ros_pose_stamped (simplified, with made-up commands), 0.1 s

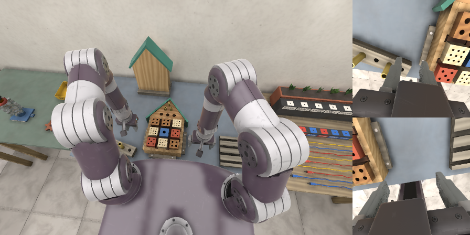R 298 -82 977, 0 0 -100, 0 -100 0, 94. L 358 288 969, 1 0 -100, 0 -100 0, 37. Base. Camera 8 8 1760, 49 5 -87, 11 -99 0
right_pose: {position: {x: 0.2983, y: -0.0818, z: 0.9774}, orientation: {x: -1.000, y: 0.001, z: 0.000, w: 0.000}}
right_gripper: {position: 0.0935}
left_pose: {position: {x: 0.3579, y: 0.2876, z: 0.9688}, orientation: {x: 1.000, y: -0.001, z: 0.005, w: 0.002}}
left_gripper: {position: 0.0366}
base: {forward: 0.0000, left: 0.0000, turn_left: 0.000}

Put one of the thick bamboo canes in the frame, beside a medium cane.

right_pose: {position: {x: 0.2983, y: -0.0816, z: 0.9775}, orientation: {x: -1.000, y: 0.001, z: 0.000, w: 0.000}}
left_pose: {position: {x: 0.3182, y: 0.3212, z: 0.9638}, orientation: {x: 1.000, y: 0.000, z: 0.002, w: 0.000}}
base: {forward: 0.0000, left: 0.0001, turn_left: 0.000}
